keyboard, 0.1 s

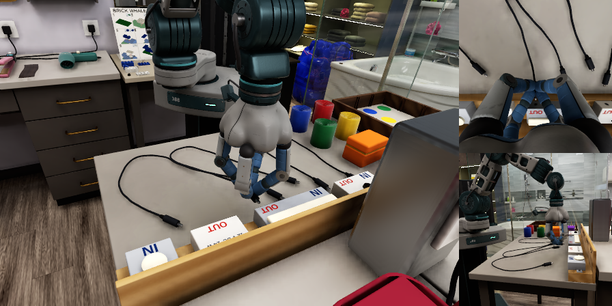R 50 302 383, 0 100 0, 95 0 -31, 6, tips 0 -11 154, 9 0 153, 0 14 155, -14 0 155. Base. Camera 360, 3 53 85, 100 -5 0

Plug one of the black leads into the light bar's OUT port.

> x6
